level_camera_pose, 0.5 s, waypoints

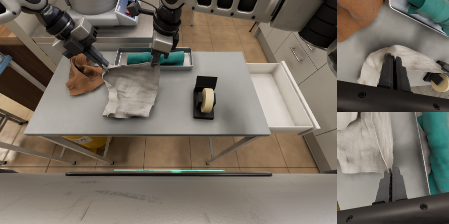R -48 337 366, -31 95 0, 1 0 100, 2. L -218 339 365, 43 90 0, 89 -42 17, 3. Base. Head 0 62. Camera 1252, 0 88 47, 100 0 0
R488584342469595500501500600002 L446585341543590500589458517003 B500500500 E500500

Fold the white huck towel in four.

R489572341469595500501500600000 L447572341542591500589459517004 E501499
